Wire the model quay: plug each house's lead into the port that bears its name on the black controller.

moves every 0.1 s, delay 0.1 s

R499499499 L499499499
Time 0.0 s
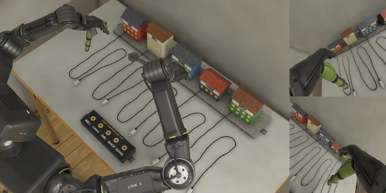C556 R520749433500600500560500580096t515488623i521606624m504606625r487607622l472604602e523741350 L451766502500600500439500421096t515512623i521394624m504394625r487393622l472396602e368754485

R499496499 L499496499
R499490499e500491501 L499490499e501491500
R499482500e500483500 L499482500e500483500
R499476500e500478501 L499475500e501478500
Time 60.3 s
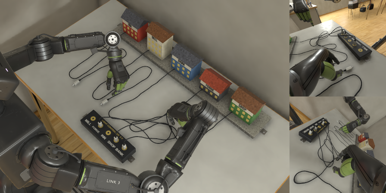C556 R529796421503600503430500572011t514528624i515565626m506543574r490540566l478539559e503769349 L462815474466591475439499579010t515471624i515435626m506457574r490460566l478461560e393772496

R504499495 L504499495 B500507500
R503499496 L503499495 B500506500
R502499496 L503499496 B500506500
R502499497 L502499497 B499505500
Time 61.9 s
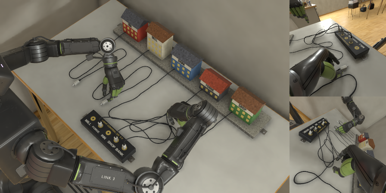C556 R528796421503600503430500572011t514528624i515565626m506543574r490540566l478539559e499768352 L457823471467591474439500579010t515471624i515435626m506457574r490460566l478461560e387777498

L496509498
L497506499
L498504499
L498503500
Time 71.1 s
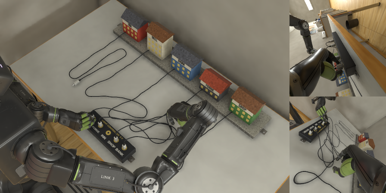C556 R529796421503600503430500572011t514528624i515565626m506543574r490540566l478539559e499768352 L442817443569542559434504575010t514471624i515434625m507458567r490457560l478460555e341803487

L508479513491500510500t501500500i500501500m500500502r500502504e523483521
L512478520489500513500m500500502r500501505
L514477526488500514500m500500502r500500502l500500501
L514477532487500514500m500500502r500500502l500500501
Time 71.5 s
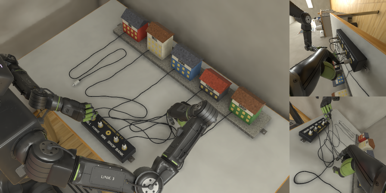C556 R529796421503600503430500572011t514528624i515565626m506543574r490540566l478539559e499768352 L446809448563557553434504575010t515471624i515434625m507457570r490460564l479462558e350795496

L513480535487500514500m500500502
L511482538487499514500m500500502l500499501
L509485539486499515500m499499502
L505488541486500515500
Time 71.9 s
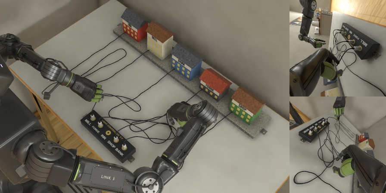C556 R529796421503600503430500572011t514528624i515565626m506543574r490540566l478539559e499768352 L452801462548578541432503574010t515471624i515434625m507458573r490460566l479462559e356778508

L501491541486500514500
L498494541487499514500
L494497540487499514500
L490499539486500514500
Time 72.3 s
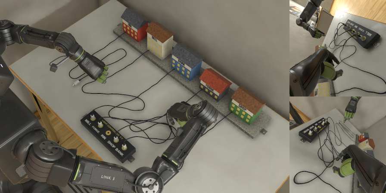C556 R529796421503600503430500572011t514528624i515565626m506543574r490540566l478539559e499768352 L453798480529593524431502573011t515471624i515434625m506457574r490460566l478461559e355766513

L486503537486500514500
L483506533487500514500
L480507529488500514500
L477509523488500514500
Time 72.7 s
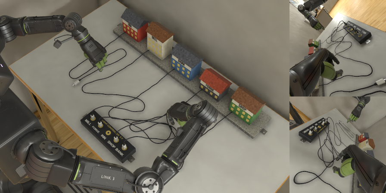C556 R529796421503600503430500572011t514528624i515565626m506543574r490540566l478539559e499768352 L447800495508600504431502572011t515471624i515434625m506457574r490460566l478461559e354763514

L475512518487499514500
L473515513487499515500
L473516508488500514500
L477515501489500513500
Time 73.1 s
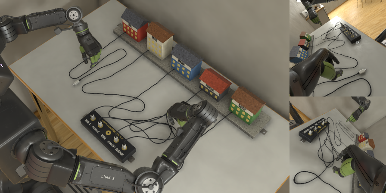C556 R528796421503600503430500572011t514528624i515565626m506543574r490540566l478539559e499768352 L436805503487598485430501571011t515471624i515434625m506457574r490460566l478461559e355764514

L481514497491500511500
L486512495494500507500
L490509494496500504500
L494505496498500503500
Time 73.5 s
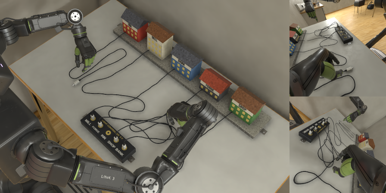C556 R529796421503600502430500572011t514528624i515565626m506543574r490540566l478539559e499768352 L427811503472592472430500571011t515471624i515434625m506457574r490460566l478461559e355767513

hold
hold
L500499500
L499501499
L498508497e499500500
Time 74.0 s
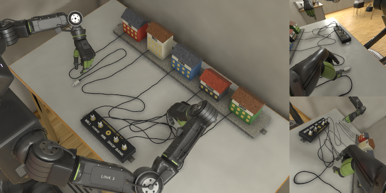C556 R529796421503600502430500572011t514528624i515565626m506543574r490540566l478539559e499768352 L426813502469591470430500571011t515471624i515434625m506457574r490460566l478461559e355768513

L495516495500501499500
L493520493
L492522491
L493520493
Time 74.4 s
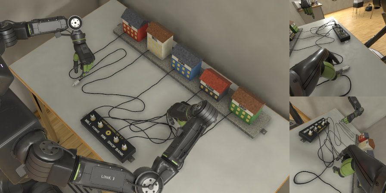C556 R529796421503600502430500572011t514528624i515565626m506543574r490540566l478539559e499768352 L424819500470591471431500572011t515471624i515434625m506457574r490460566l478461559e353769512

L494515495
L497510497
L498507498
L499504499
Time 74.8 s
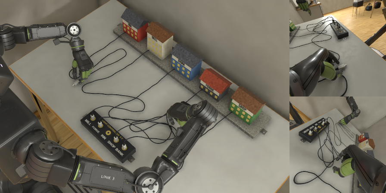C556 R528796421503600502430500572011t514528624i515565626m506543574r490540566l478539559e499768352 L422826498470591471431500572011t515471624i515434625m506457574r490460566l478461559e351773511

L499502499
hold
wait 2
Lt499495500i500505500
hold
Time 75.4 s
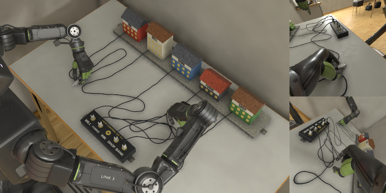C556 R528796421503600502430500572011t514528624i515565626m506543574r490540566l478539559e499768352 L422827497470591471430500572011t515471624i515435625m506457574r490460566l478461559e351773511

Li500505500
Lt499495500i500505500
Lt499495500i500505500
Lt499494500i501505500
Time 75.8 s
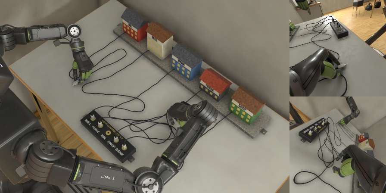C556 R528796421503600502430500572011t514528624i515565626m506543574r490540566l478539559e499768352 L422827497470591471430500572004t516467625i516441626m506457574r490460566l478461559e351773511

Lt499496499i500503499
Lt500490497i502508497m500500498r500500498l500500499
Lt500485495i502513495m501500497r500500497l501500497
Lt500484494i502514495r500500497
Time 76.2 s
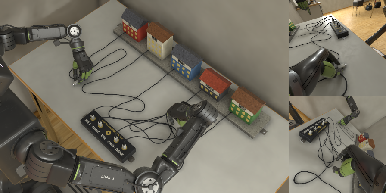C556 R528796421503600502430500572011t514528624i515565626m506543574r490540566l478539559e499768352 L422827497470591471430500572002t516466625i516443626m506456573r490460565l478461559e351773511

L499499499t500484494i502515494m500500497r500500497l501499497
L499492499501501499500m500500497r500500497
L500483498502501498500t500487496i502513496m500500497r500500497l500500498
L502474494504500495500t501491498i502509498m500500497r500500497l500500498
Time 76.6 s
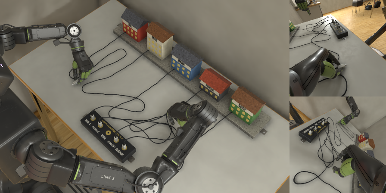C556 R529796421503600502430500572011t514528624i515565626m506543574r490540566l478539559e499768352 L422825497470591472431500573001t515465624i516443625m506456569r490460561l479460555e351773511

L504469488508500491500t501493498i501507498m500500497l500499498
L508466481511500488500i501508497m500500497r500499498
L512466474512500487500t501492498m500499498l500499499e488486504
L516469469513501486500r500498499e495488504
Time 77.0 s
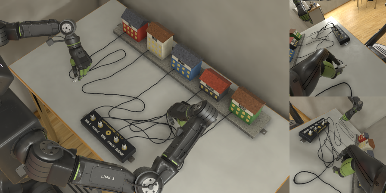C556 R528796421503600503430500572011t514528624i515565626m506543574r490540566l478539559e499768352 L426813491484597484431500573002t515466625i516443626m507456566r490460559l479459553e345768513

L519472464513501485500e502492503
L520476460512501486500
L521480458512501486500
L523484457513500485500
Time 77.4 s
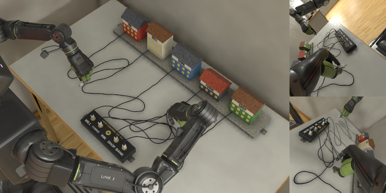C556 R528796421503600502430500572011t514528624i515565626m506543574r490540566l478539559e499768352 L435801476505600504432500574002t515466625i516443626m507455565r490458558l478459552e346764514

L523487456513500485500
L522490455513501486500t501491497
L521493456513501486500
L520496459513501485500i501507498
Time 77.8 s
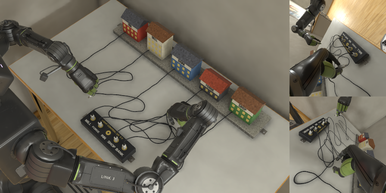C556 R529796421503600502430500572011t514528624i515565626m506543574r490540566l478539559e499768352 L446796458526594523433500574002t515466625i516442626m507455565r490458558l478459552e359766513

L519500460513501485500i501508498
L517503462513500485500
L514505466514500485500t502490498i502511497m500500499r499499499
L511508469514501485500t502489497i502512496l500500499
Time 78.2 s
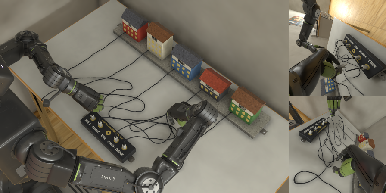C556 R529796421503600502430500572011t514528624i515565626m506543574r490540566l478539559e499768352 L455797441545580539434501575002t515465624i516442626m507455565r490458558l478459552e377774505

L509511471513501485500t502487496i502513495m500500498r500499498
L507515476513501485500t501486495i502514494
L504518480513501486500t501487496i502512495l500499499
L501518485512501487500t500492498i501508498e503517483
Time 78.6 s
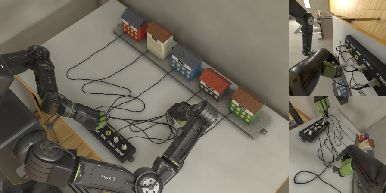C556 R529796421503600503430500572011t514528624i515565626m506543574r490540566l478539559e499768352 L459802430561559553435500576001t516465625i516443626m507455563r490457556l478459551e387783494

L498517489510500489500t500493498m500500501l501500500e500513487
L497516492507500492500r500501501l501501501
L497514495504501496500
L497508498m500500501l500500501
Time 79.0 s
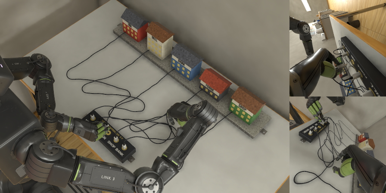C556 R529796421503600503430500572011t514528624i515565626m506543574r490540566l478539559e499768352 L459809425568543559435500576002t516466625i516442626m507455564r490458557l479459551e387790487

L498502500500500499500
hold
hold
hold
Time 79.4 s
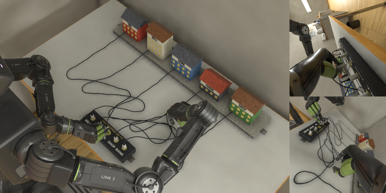C556 R529796421503600503430500572011t514528624i515565626m506543574r490540566l478539559e499768352 L459810425569542559435500576002t516466625i516442626m507455565r490458557l478459552e386791487

hold
L499499501
L498499502
hold
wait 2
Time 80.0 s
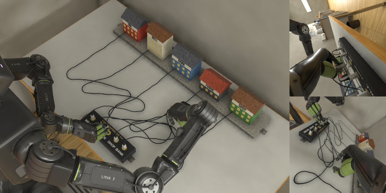C556 R529796421503600503430500572011t514528624i515565626m506543574r490540566l478539559e499768352 L459810426569542559435500576002t516466625i516442626m507455565r490458557l478459552e385791487

L500501500499500499500
L501504500497500497500
L501506500497500497500
L500506500498500498500
L499505500
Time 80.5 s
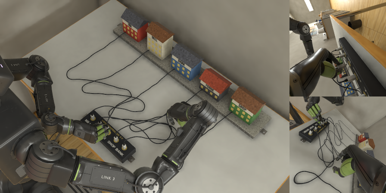C556 R529796421503600503430500572011t514528624i515565626m506543574r490540566l478539559e499768352 L460812426570542558435504576002t516466625i516442626m507455565r490458557l478459552e383792487

L499504501499500499500
L499503500
L499503500500500500500
L499502500
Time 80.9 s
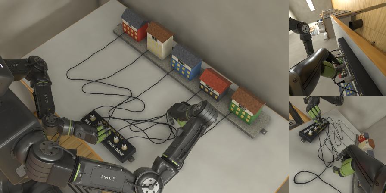C556 R529796421503600503430500572011t514528624i515565626m506543574r490540566l478539559e499768352 L460814426570542557435506576002t516466625i516442626m507455565r490458557l478459552e382794487

L498502500
L498503500t502492498i502509497r500500501
L498503500t503490497i502511496r499500500
Lt503489497i502512496m500500499
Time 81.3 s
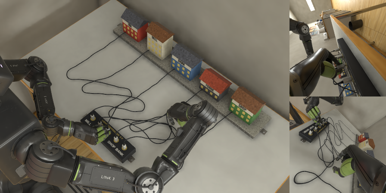C556 R529796421503600503430500572011t514528624i515565626m506543574r490540566l478539559e499768352 L460815426571542557435506576002t515466625i516442626m507455565r490458557l478459552e382794487

Lt503487496i502513495r500499499l500500499
Lt503486496i502514495
Lt504485495i503516494m500500499r500499499
Lt504482494i503518493
L498502501t505474489i505526487
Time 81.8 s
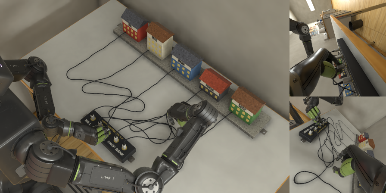C556 R529796421503600503430500572011t514528624i515565626m506543574r490540566l478539559e499768352 L460816425571542557435506576001t515465625i516443626m507455563r490457556l478459551e381794487

L498503501t505473489i505527487
L498504502t505473489
L498505502
L498506503
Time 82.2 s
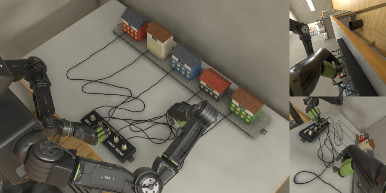C556 R529796421503600503430500572011t514528624i515565626m506543574r490540566l478539559e499768352 L459816426571541557435506576000t515464624i516443626m507455563r490457556l478459551e381794487

L498506503
L498507503
L498508504
L498509504
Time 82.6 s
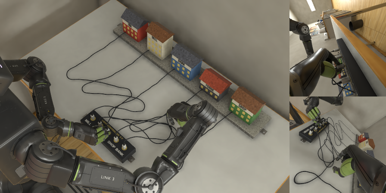C556 R528796421503600503430500572011t514528624i515565626m506543574r490540566l478539559e499768352 L459816426571541557435507576000t514464624i516443626m507455563r490457556l478459551e380794487

L498510503
L498510503
L498508503t507474489r500500499
hold
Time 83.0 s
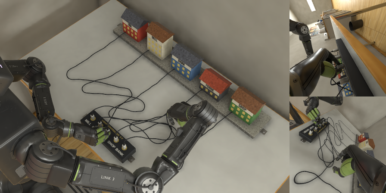C556 R529796421503600503430500572011t514528624i515565626m506543574r490540566l478539559e499768352 L459818426571541557436507576000t514464624i516442626m507455563r490457556l478459551e380795487

L498508504
hold
Lt504474489
L498508503
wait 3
L498505503t503486496i502515495
L498503503t501500500i500501500e503498501
L499501502t500502500i500498500
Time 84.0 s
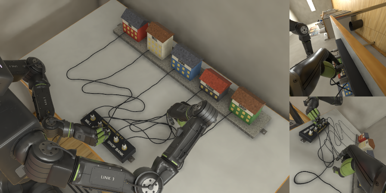C556 R528796421503600503430500572011t514528624i515565626m506543574r490540566l478539559e499768352 L459818426571541557435507576000t512463624i516441626m507455563r490457556l478459551e380795487

L500499501t501505500i500497499
L500497499t502508500i500494499m500500502r500501502l500500501
L499496498i500494499m500500504r500503503l501502503
L495491495t502504500i500497499m500501504r500502506l501502505
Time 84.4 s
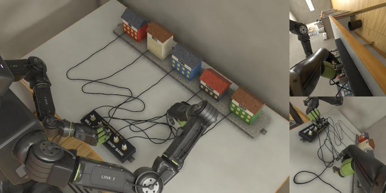C556 R529796421503600502430500572011t514528624i515565626m506543574r490540566l478539559e499768352 L459818426570542557435506576007t513468624i515437626m507455564r490457556l478459551e381795487

L492485494498500502500m500503505r500501504l501501503
L491479494495499506500i500501500m500502505l500500502
L491474496493498509500m500500503r500500502l500500502
L491468499491498512500m500500502e516488501
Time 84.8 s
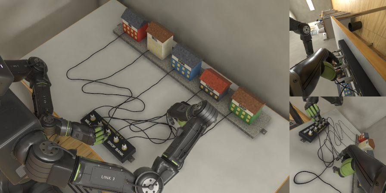C556 R529796421503600503430500572011t514528624i515565626m506543574r490540566l478539559e499768352 L457813424568547556434506575011t515472624i516434625m507458570r490459561l478460556e382794486

L493463502490498514500t500508500i499493500m499500502r500500502e519483503
L496460507490498514500t500512500i499489500r500500502l501500502e519480504
L498459511490498514500m500499502r500500502
L499462513491498513500i500496500r500500502
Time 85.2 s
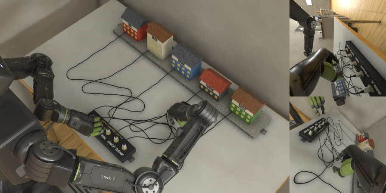C556 R529796421503600503430500572011t514528624i515565626m506543574r490540566l478539559e499768352 L454798425556567550431503573021t515478624i515428625m506458572r490460564l478461558e389788488

L500466513492498510500l500500501
L501473512494499508500
L501481509496499506500
L501490505
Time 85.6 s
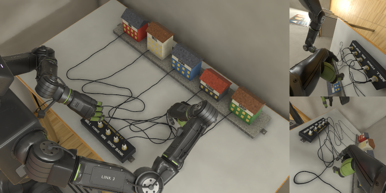C556 R529796421503600503430500572011t514528624i515565626m506543574r490540566l478539559e499768352 L454785430543580542430500571028t515484624i515423625m507457574r490460566l479461559e394780490

L500497501499500501500
L499499500
hold
hold
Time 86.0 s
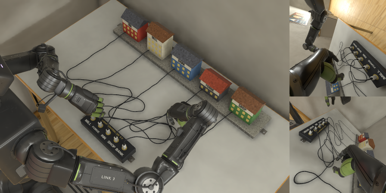C556 R529796421503600503430500572011t514528624i515565626m506543574r490540566l478539559e499768352 L454782431540582540430499571029t515484624i515423625m507457574r490460566l479461559e395778491

hold
hold
hold
hold
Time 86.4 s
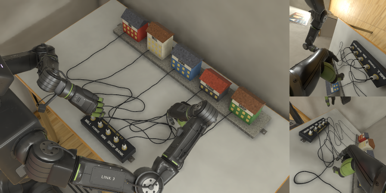C556 R529796421503600503430500572011t514528624i515565626m506543574r490540566l478539559e499768352 L454782431540582540430499571029t515484624i515423625m507457574r490460566l479461559e395778491

hold
hold
hold
hold
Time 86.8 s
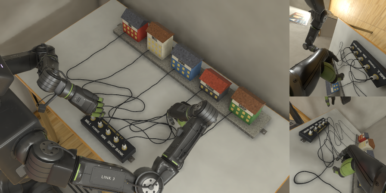C556 R529796421503600503430500572011t514528624i515565626m506543574r490540566l478539559e499768352 L454782431540582541430499571029t515484624i515423625m507457574r490460566l479461559e395778491

done
